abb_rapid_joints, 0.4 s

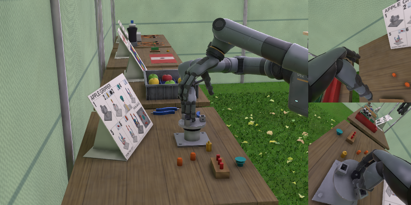R joints 1 82 5 118 107 -68 -35, 479 -332 962, -1 0 -100, 49 87 -1, 14, tips 16 24 123, 25 64 125, 6 45 65, -13 42 58. L joints 102 37 -64 74 -109 87 -123, 609 -54 1157, 0 0 -100, -100 0 0, 96, tips 17 13 122, 29 -106 123, 6 -107 125, -18 -107 121. Torso joints 621. Base. Camera 1218 1041 1510, -36 -88 -29, -92 39 -2
T_ROB_R: MoveAbsJ [0.9,82.5,5.0,117.6,107.0,-68.4,-35.5], vmax, fine, tool0;
T_ROB_R: g_MoveTo 14.0;
T_ROB_R: Set_thumb [16.2,23.9,123.4];
T_ROB_R: Set_index [25.0,63.8,125.2];
T_ROB_R: Set_middle [5.6,44.9,64.9];
T_ROB_R: Set_ring [-13.5,42.0,57.9];
T_ROB_L: MoveAbsJ [101.5,37.2,-63.8,73.6,-109.4,87.4,-123.2], vmax, fine, tool0;
T_ROB_L: g_MoveTo 96.0;
T_ROB_L: Set_thumb [16.8,12.6,122.0];
T_ROB_L: Set_index [29.1,-106.0,123.5];
T_ROB_L: Set_middle [5.6,-106.9,124.6];
T_ROB_L: Set_ring [-18.0,-107.0,121.0];
Set_torso [621.4];
Set_base [0.0,0.0,0.0];

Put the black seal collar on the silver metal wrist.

T_ROB_R: MoveAbsJ [1.1,81.9,3.8,117.3,106.2,-67.9,-35.9], vmax, fine, tool0;
T_ROB_R: g_MoveTo 0.0;
T_ROB_R: Set_thumb [17.4,31.7,121.9];
T_ROB_R: Set_index [24.1,56.6,123.2];
T_ROB_R: Set_middle [5.6,45.0,64.9];
T_ROB_R: Set_ring [-13.3,42.0,57.8];
T_ROB_L: MoveAbsJ [101.5,37.1,-63.8,73.4,-109.4,87.4,-123.3], vmax, fine, tool0;
